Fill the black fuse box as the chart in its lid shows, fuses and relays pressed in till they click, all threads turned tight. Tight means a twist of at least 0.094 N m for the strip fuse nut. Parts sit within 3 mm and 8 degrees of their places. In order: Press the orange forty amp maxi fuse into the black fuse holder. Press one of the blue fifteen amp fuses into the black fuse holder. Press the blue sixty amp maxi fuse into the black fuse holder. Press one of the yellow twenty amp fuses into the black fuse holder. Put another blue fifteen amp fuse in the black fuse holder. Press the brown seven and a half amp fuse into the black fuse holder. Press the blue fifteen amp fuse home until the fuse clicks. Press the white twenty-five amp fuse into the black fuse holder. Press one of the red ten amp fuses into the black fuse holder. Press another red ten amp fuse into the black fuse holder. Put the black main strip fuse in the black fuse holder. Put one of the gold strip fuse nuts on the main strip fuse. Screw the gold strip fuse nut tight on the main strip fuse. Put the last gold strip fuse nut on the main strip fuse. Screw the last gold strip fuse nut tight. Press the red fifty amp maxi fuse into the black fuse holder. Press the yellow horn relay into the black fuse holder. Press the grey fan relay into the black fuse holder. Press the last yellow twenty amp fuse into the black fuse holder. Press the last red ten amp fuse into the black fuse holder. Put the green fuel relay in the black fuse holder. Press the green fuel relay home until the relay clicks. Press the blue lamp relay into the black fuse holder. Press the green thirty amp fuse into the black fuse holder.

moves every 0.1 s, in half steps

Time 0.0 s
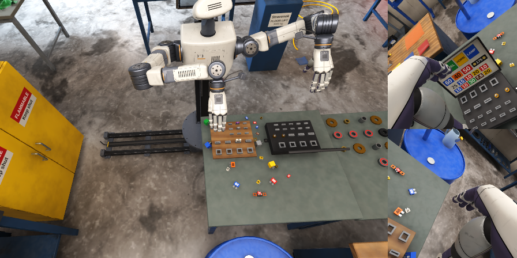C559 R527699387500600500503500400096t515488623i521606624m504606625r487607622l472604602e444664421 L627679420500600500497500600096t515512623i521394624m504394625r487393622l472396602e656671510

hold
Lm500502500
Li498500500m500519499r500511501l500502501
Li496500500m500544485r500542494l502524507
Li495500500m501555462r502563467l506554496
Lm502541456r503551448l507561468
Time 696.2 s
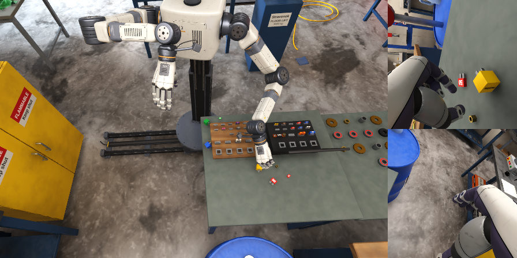C559 R478659389500600500477500403096t515488623i521606624m504606625r487607622l472604602e406623444 L593767357556582489517502599011t515472624i515435625m506456574r490460566l479461559e610714459

L562510494502436507500
L562510494503436503500
L556512495503442500500
L542518496503456497500
L525522498501472496500
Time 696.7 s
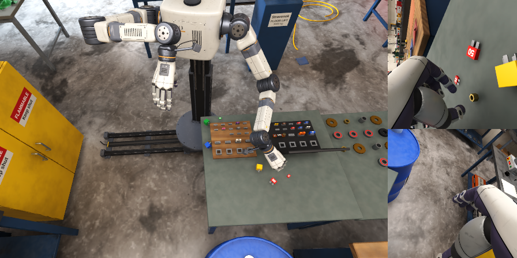C559 R478659389500600500477500403096t515488623i521606624m504606625r487607622l472604602e406623444 L606771357553583518468500595012t515472624i515434625m506456574r490460566l479461559e598719452

L511516499501488496500
L504506501500496497500
hold
L500500500
L501504498500500500500
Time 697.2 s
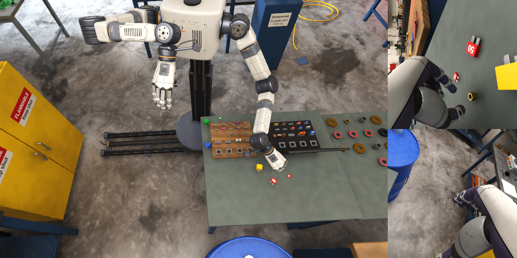C559 R478659389500600500477500403096t515488623i521606624m504606625r487607622l472604602e406623444 L607772358554582520465500594012t515472624i515434625m506456574r490460566l479461559e596720450

L501516498500490500500
L500528497500480500500
L498534499500484500500
L498534499501492498500
L500522500
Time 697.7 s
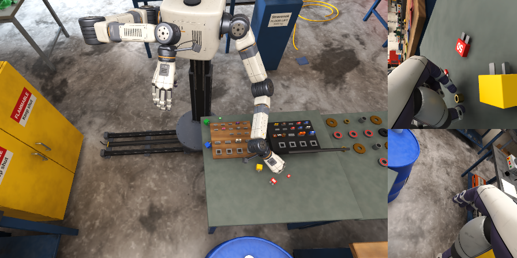C559 R477659389500600500477500403096t515488623i521606624m504606625r487607622l472604602e406623444 L607780358551582526455499589012t515472624i515434625m506456574r490460566l479461559e590721446

hold
hold
Lt500495500i500503500
hold
Lt500495500i500503500
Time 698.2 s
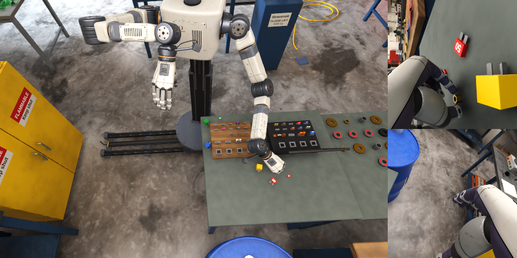C559 R478659389500600500477500403096t515488623i521606624m504606625r487607622l472604602e406623444 L607780357551582526455500589007t515469624i516437625m506457574r490460566l479461559e590722446

Lt500496500i500503500
Lt500496500i500503500
Lt500496500i500504500
Lt500496500i500504500
Lt500498499i500501499
Lt501494498i501505498m500500498r500500499l500500499
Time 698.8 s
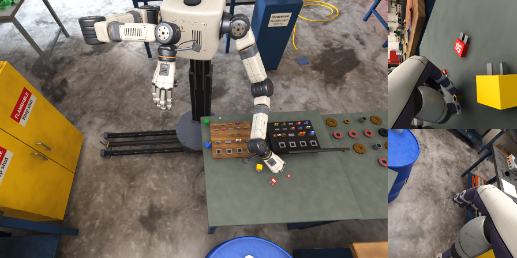C559 R478659389500600500477500403096t515488623i521606624m504606625r487607622l472604602e406623444 L607780357551582526455500589002t515465625i515439626m506457574r490460566l479461559e590722446

Lt502489496i502510496m500500497r500500497l500500497
L500498500t501493498i501507498m500500497l501500497
L500490500t501495499i501505499m500500497r500500497
L500480500t500496499m500500497r500500497l501499498
L500470500m500500497l500500498
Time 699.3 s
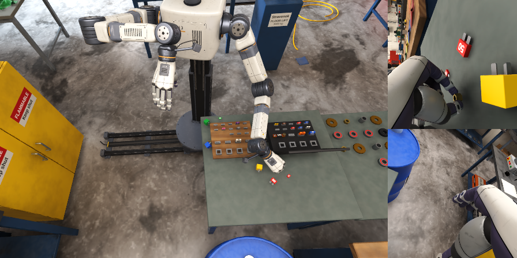C559 R478659389500600500477500403096t515488623i521606624m504606625r487607622l472604602e406623444 L607778357551582526455500589001t515464624i516440625m506456570r490460562l479461556e591721446

L502464501m500500497r500500497l500500498e517490501
L502476501e514492499
L500492500m500500497r500499498l500499499
hold
hold
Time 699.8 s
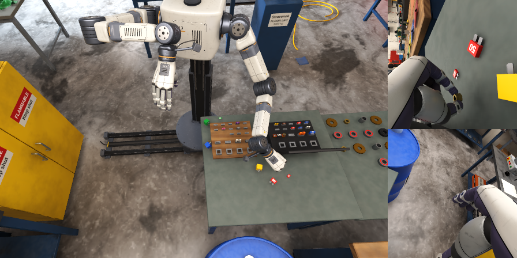C559 R478659389500600500477500403096t515488623i521606624m504606625r487607622l472604602e406623444 L607773358551582526455500589001t515464624i516440625m506456566r490459559l479460553e593720446

L482490490t501495498r499499499l500499499
L460478480500498500500
L433464465498498499500
L413454454498498499500
L400446448
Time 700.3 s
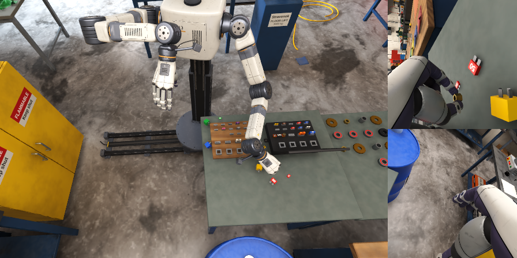C559 R478659389500600500477500403096t515488623i521606624m504606625r487607622l472604602e406623444 L595766351551582526454501589001t515464624i516440625m506456565r490458558l478459553e584719439

L400444451498498499500
L415446471498498499500
L438450500497498500500
L490468549497498500500
L539488590500498500500r500499500
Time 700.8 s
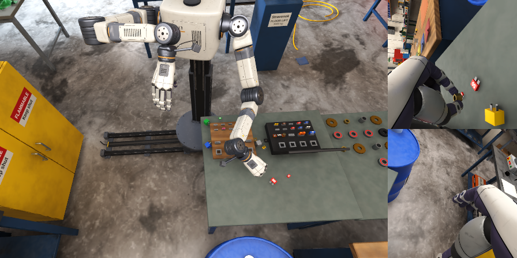C559 R477659388500600500477500403096t515488623i521606624m504606625r487607622l472604602e406623444 L577753347551582525453503588001t515464624i516440625m506456565r490458558l478459553e575718433

L565498609500496500500t501493498i500507498m500499499r500499499e590526585
L568498612t501492498i501508497m500499498l500500499e592516590
L566498612t501490497i501510497r500499498e588508594
L564500613501498498500t502489496i502511496e584502599
L564498611t502487496i502512496m500500499e579492599
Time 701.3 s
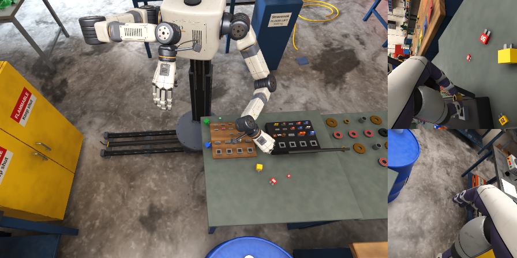C559 R478659389500600500477500403096t515488623i521606624m504606625r487607622l472604602e406623444 L593753377551582526451503587001t515464624i516441625m507455564r490457556l478459552e598723457

L564498608498496499500l500499499e575482601
L566510596
L563526578t501488496
L545540543t501490497i501510497
L525544510501498498500t501494498i501505498
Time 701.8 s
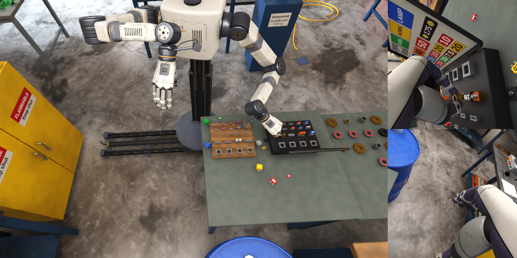C559 R478659389500600500477500403096t515488623i521606624m504606625r487607622l472604602e406623444 L608757399551582526450504586001t515464624i516441625m507455563r490457556l478458551e612718481

L508530496t500496499i500504499m500500501l501501501
L501512496500500500500r500500501
L500502500m500500502
Li501506498r500501501
hold
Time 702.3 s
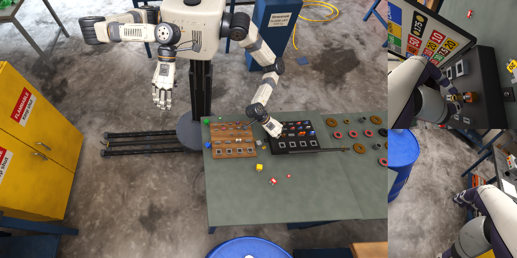C559 R478659389500600500477500403096t515488623i521606624m504606625r487607622l472604602e406623444 L609761399551582526449504586001t515464624i516440625m507455564r490457557l478459552e611718481

L502504501
L502510501
L502516501
L502516501
L502510501
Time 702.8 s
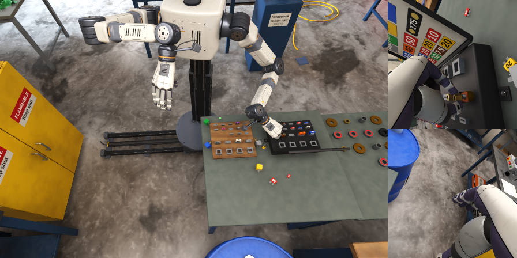C559 R478659389500600500477500403096t515488623i521606624m504606625r487607622l472604602e406623444 L610763399551582526449504586001t515464624i516440625m507455565r490458557l478459552e611719482

hold
L499502502t501494498i501507498l500500501
Lt501492498i501508498
Lt501491497i501510497m500500499r500499499l500500499
Lt502490497i502511496
L502500501500504500500t502489496i502514495m500500498
L500500503500522500500t502488496
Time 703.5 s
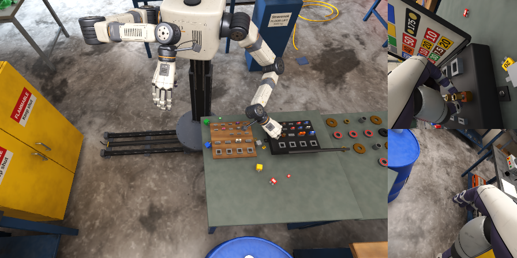C559 R478659389500600500477500403096t515488623i521606624m504606625r487607622l472604602e406623444 L610764399552582524452504587001t515463624i516440625m507455563r490457556l478459551e611719482

L501500506500546500500r500500499l500499500e551448535
L501500508500568500500
L502500510500584500500t501489497i502512496
L504500511499590502500t501488496i502514495e583366538
L504500511499588502500
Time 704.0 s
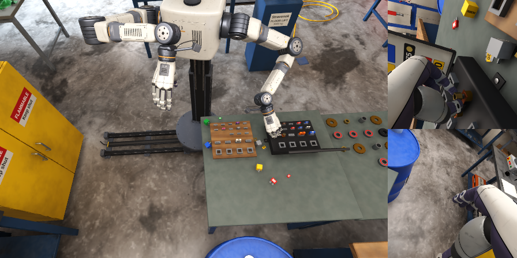C559 R477659389500600500477500403096t515488623i521606624m504606625r487607622l472604602e406623444 L610764400556582486518505598000t516462624i516439625m507455563r490457556l478458551e629695493

L501500508500572500500
L502500507502554501500t501492498i502511497
L502500504502530501500t501497499i501504499
Lt501501500i500499500
Lt501504500i500497500
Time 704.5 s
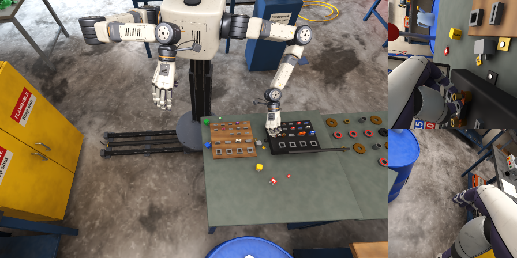C559 R478659389500600500477500403096t515488623i521606624m504606625r487607622l472604602e406623444 L610764400548582469549504587002t515463624i515437626m507455563r490457556l478458551e635680495

hold
L500500500
Lt500501500
hold
L500498500
L500488500t500503501i500501500m500501505r500500503l501502503
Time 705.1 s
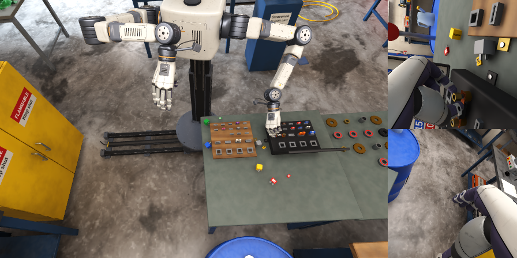C559 R478659389500600500477500403096t515488623i521606624m504606625r487607622l472604602e406623444 L610764401548582469549504587006t516466624i516436625m507455563r490457556l478458551e635680496

L501480498t499504501m500501506r500501504l500501503
L501476498m500500503r500501503l501502505e501492511
L500476500m500500505r500502505
L500484500m500500505r500500504l500500503
L500494500i499500500l500500502
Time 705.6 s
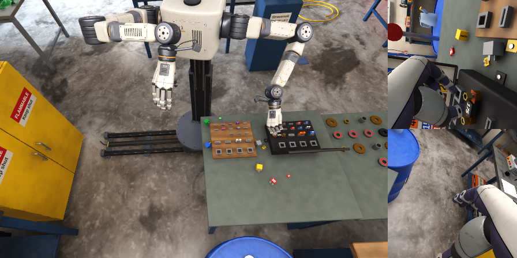C559 R478659389500600500477500403096t515488623i521606624m504606625r487607622l472604602e406623444 L610759400548582469549504587008t515470625i516436625m507456572r490459563l478460557e635677497

Lr500500502l500500502
Lm499500502r500500502
L500498500499500502500
L500486500496494505500r500501501l501500501e493514520
L501474498495486509500m500500501r500501501e488526537
L501474498490472518500e471558554
